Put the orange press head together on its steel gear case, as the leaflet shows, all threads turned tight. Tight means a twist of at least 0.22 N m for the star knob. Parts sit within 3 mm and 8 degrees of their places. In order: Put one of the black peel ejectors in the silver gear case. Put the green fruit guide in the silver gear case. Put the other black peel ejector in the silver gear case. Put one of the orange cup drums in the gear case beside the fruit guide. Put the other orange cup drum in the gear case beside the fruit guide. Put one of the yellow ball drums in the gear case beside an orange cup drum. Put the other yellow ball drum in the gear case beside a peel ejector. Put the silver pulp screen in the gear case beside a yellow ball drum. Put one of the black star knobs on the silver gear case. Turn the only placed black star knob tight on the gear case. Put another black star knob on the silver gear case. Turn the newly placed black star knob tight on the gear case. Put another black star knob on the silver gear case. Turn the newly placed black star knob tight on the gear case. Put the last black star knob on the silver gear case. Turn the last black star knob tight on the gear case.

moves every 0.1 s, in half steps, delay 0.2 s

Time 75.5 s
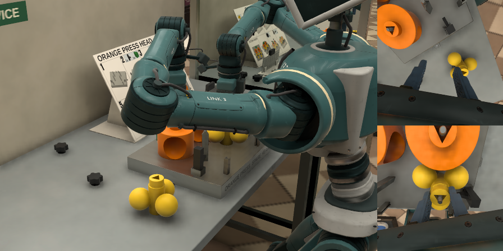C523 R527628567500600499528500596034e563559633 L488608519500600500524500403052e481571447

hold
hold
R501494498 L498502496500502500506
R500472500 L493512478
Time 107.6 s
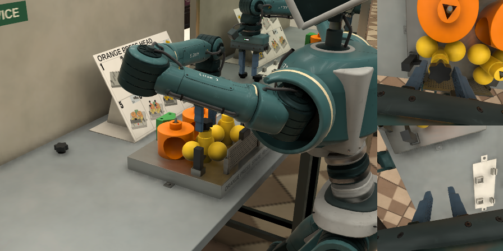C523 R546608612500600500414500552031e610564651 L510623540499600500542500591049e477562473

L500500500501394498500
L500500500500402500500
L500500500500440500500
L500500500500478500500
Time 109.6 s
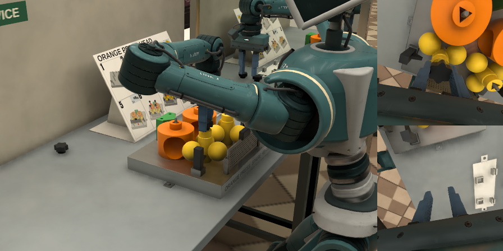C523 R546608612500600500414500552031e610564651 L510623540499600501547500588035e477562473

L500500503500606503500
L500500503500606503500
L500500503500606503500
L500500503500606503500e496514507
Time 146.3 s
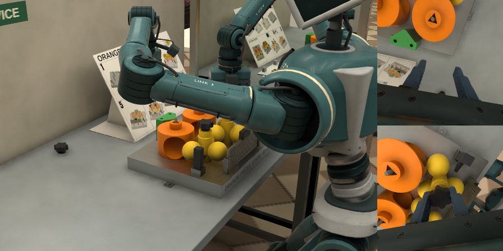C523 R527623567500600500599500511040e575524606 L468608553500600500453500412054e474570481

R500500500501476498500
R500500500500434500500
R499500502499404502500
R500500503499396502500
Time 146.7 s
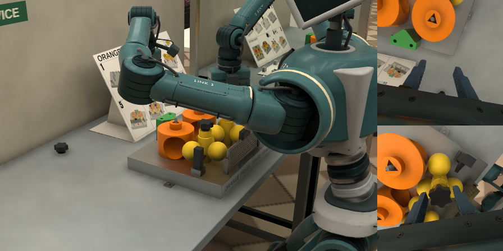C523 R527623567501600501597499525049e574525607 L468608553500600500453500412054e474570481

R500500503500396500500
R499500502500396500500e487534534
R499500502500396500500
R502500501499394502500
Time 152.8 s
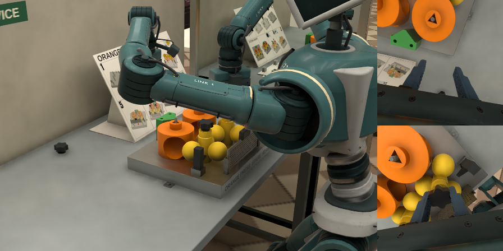C523 R527624567500600500596500528035e574526609 L468608553500600500453500412054e474570481

R500498500500502497500
hold
hold
hold
R500498500500500497514
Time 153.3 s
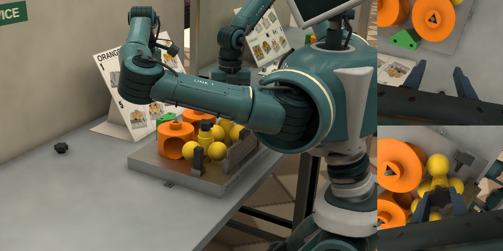C523 R527624568500600501599500511035e575525607 L468608553500600500453500412054e474570481

hold
hold
hold
R500502500500494500500
R500502500500458500500
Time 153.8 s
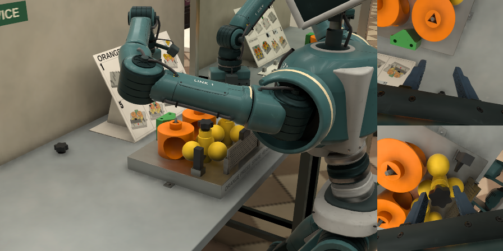C523 R527623568501600501599499511049e575525607 L468608553500600500453500412054e474570481

R502500501500420500500
R500500503500402500500
R499500502499400502500
R499500502497402500500
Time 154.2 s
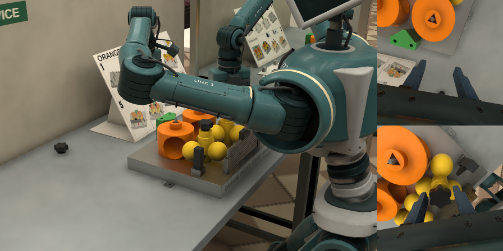C523 R527623567501600501591499541049e573528611 L468608553500600500453500412054e474570481

R499500502500402500500
R499502502500402500500e489530525
R500502500500402500500
R500500500499400502500
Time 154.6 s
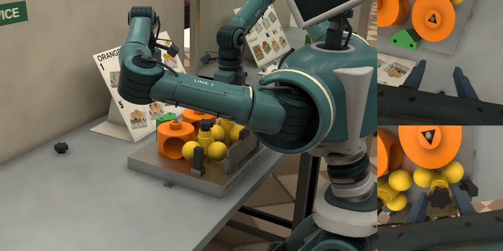C523 R527623568501600501537499593049e571536620 L468608553500600500453500412054e474570481

R500500500497400500500
R500500500498400499500
R499500502500402500500e491526516
R500500500500402500500
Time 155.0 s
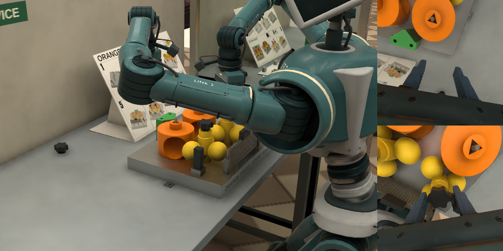C523 R527623568501600500463500593049e568543626 L468608553500600500453500412054e474570481

R502500501500402500500
R502502501498402499500
R500502500498402499500e494526513
R498500499499400502500
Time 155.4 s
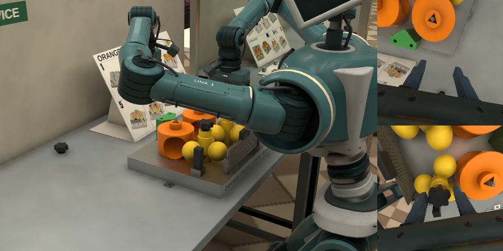C523 R527623568501600501409500542049e566550630 L468608553500600500453500412054e474570481

R500500500499400502500
R502500501498400499500e492524506
R499500502498400499500
R499500502500400500500
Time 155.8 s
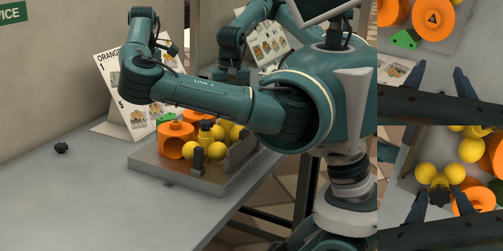C523 R527623567500600500405500468049e565556632 L468608553500600500453500412054e474570481

R500502500500406500500
R500500500500442500500
R500500500500480500500
hold
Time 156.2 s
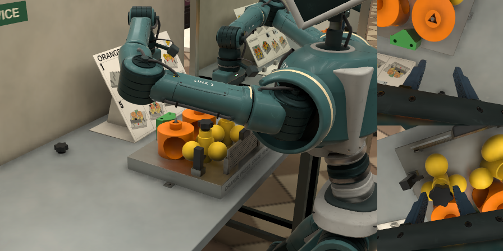C523 R527623568501600501452501412049e563562634 L468608553500600500453500412054e474570481

R500500500500500500497
R500500500
hold
R500500500500502500497
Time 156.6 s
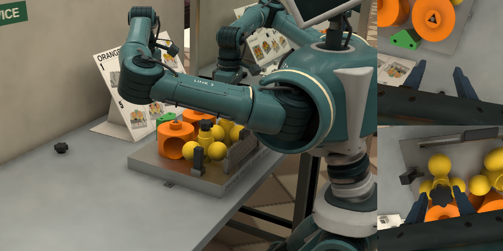C523 R527623568501600501460501408049e563563634 L468608553500600500453500412054e474570481

hold
R500500500500500500497
hold
R502500501500500500497
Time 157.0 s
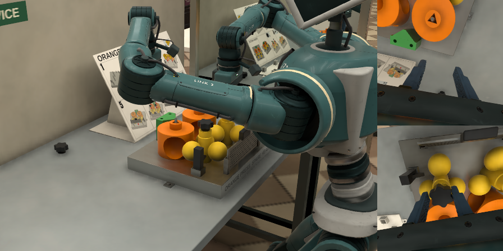C523 R527623567501600500460501409041e563563634 L468608553500600500453500412054e474570481

hold
R502500504501500498497
hold
R502500504500500500497
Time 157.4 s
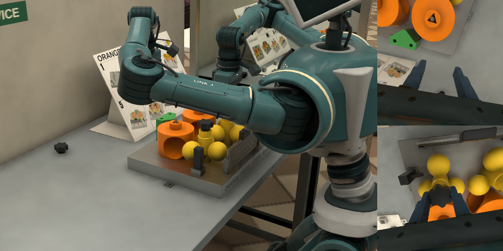C523 R527623567500600500460500408038e563563634 L468608553500600500453500412054e474570481

Re504494501
hold
R503500505501508498500
R503500505501544498497
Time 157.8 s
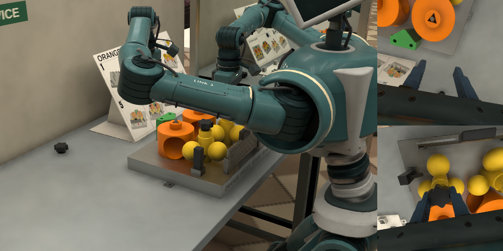C523 R527623567501600500460500408036e563562634 L468608553500600500453500412054e474570481

R502500504503584500500
R502500504503602500500e510472495
R503500503501604498500
R502500501501606498500e509470489
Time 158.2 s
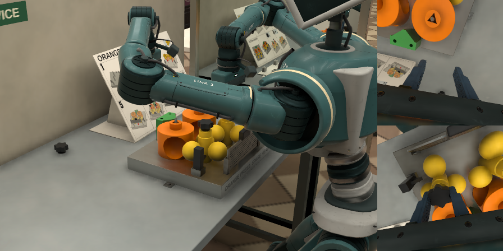C523 R527623567501600500433501426036e563560633 L468608553500600500453500412054e474570481

R500500500503606500500
R500500500503604500500
R497500500502604501500e509468487
R497500500502606501500
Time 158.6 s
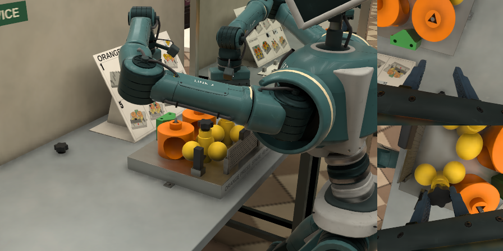C523 R528624568501600501400501497036e565554631 L468608553500600500453500412054e474570481

R496500499502606501500
R496500499500604500500e509466481
R494500500500604500500
R494500500503604500500
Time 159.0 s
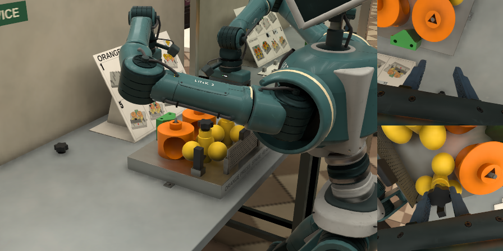C523 R528624567501600500435500576036e568546627 L468608553499600500453500412054e474570481

R493500502503604500500e509464471
R493500502502604501500
R493498502502604501500
R493498502503604500500
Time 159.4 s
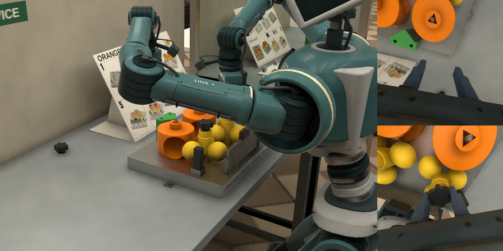C523 R528624567502600500499500600036e569540624 L468608553500600500453500412054e474570481

R495498503503604500500e513458458
R495498503503604500500
R496498505503598500500
R496498505503560500500
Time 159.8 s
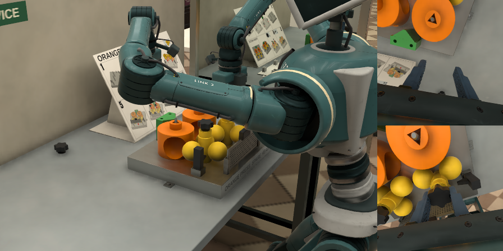C523 R528624567501600500570499571036e572532617 L468608553500600500453500412054e474570481

R496498505503522500500
hold
hold
R498498506502518501500
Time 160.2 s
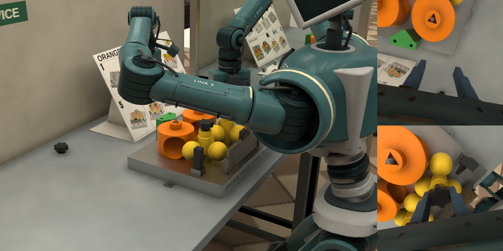C523 R528624567501600500595499531036e573528611 L468608553500600500453500412054e474570481

R498498506502534501500
R499498504503524500500
hold
hold
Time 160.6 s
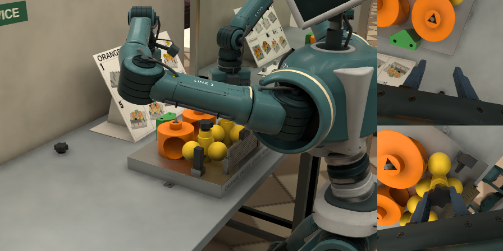C523 R528624567501600500598499517036e574526609 L468608553500600500453500412054e474570481

R499498504500520500500
R499498504500536500500
R499498504503524500500
hold
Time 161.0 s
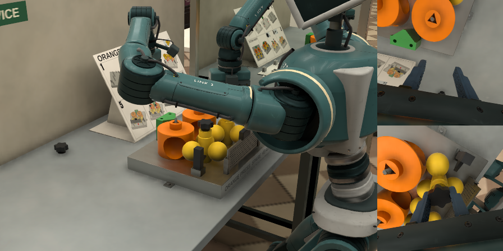C523 R527624567501600500600499507036e574525608 L468608553500600500453500412054e474570481

hold
R499498504500518500500
R500498503500534500500
R500498503503526500500
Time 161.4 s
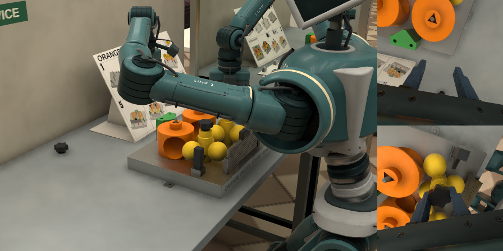C523 R527624567501600500600499496036e574524606 L468608553500600500453500412054e474570481

hold
hold
R500498503500518500500
R500498503500534500500
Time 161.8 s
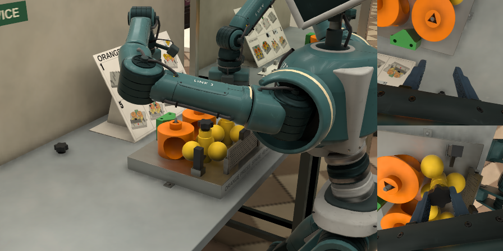C523 R527624567501600501598499479036e575523603 L468608553500600500453500412054e474570481

R500498503500526500500
hold
hold
R502498501501538498500
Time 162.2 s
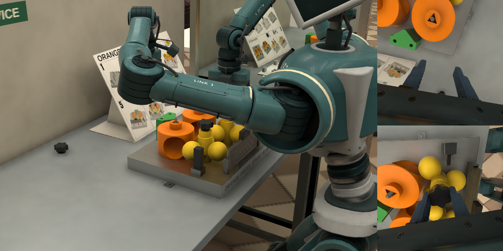C523 R527624567501600500593499463036e576522601 L468608553500600500453500412054e474570481

R502500501501570498500
R502500501501552498500
hold
hold
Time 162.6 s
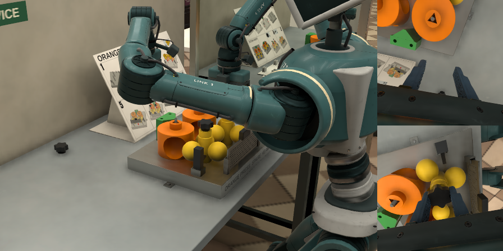C523 R527624567501600500580500440036e576520596 L468608553500600500453500412054e474570481

R503500500500504500517
hold
hold
hold
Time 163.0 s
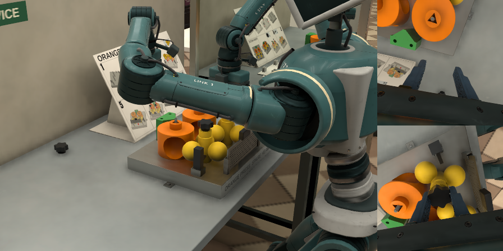C523 R527624568501600500575500434037e577519595 L468608553500600500453500412054e474570481

R499494502
R499470502
R498444506
R494442532
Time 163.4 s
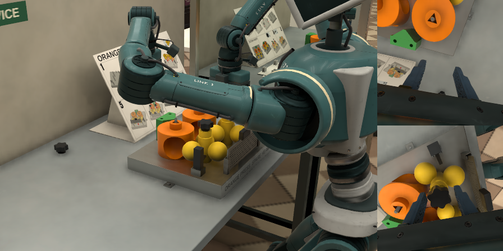C523 R527623568501600500574500433053e579519595 L468608553500600500453500412054e474570481

R489454562
R482474588e520518565
R480490602e511536591
R479496606e509550603
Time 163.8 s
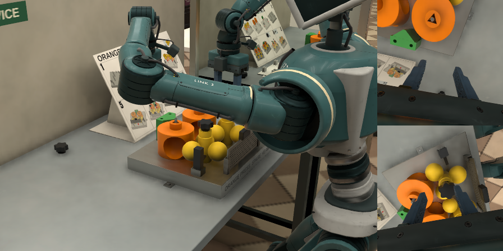C523 R526612575500600500574500433053e585518601 L468608553500600500453500412054e474570481

R480496609e512554593
R481498608e514558581
R481498605e513564577
R479496606e509564569
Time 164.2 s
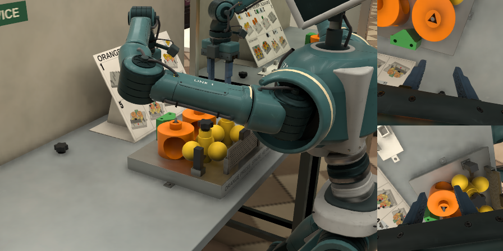C523 R522610597501600500574499433053e588528621 L468608553500600500453500412054e474570481

R479496606e507560556
R484498589502502501500e504548538
R487498570e502536525
R493498539e500520513
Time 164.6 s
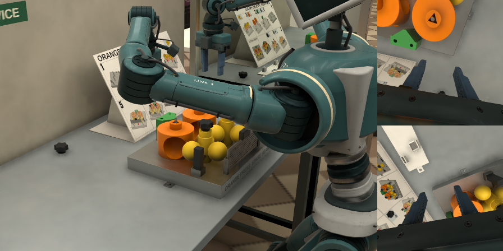C523 R517608621501600500575499434053e590542637 L468608553500600500453500412054e474570481

hold
hold
R498498499
B500499500
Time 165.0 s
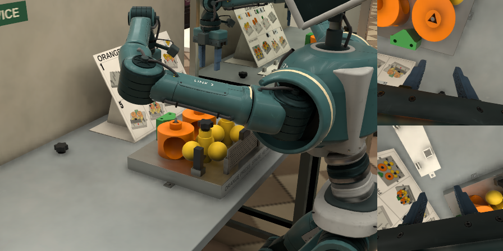C523 R515608630500600500574500433053e590547640 L468608553500600500453500412054e474570481

B502495500
B504488500
B507481500
B510475500
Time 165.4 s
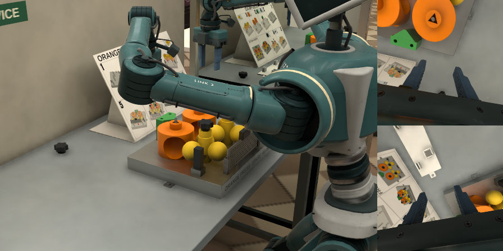C523 R515608631500600500574500433053e590547641 L468608554500600500453500412054e474570482

B512470500
B512469501
B511472501
B509476500
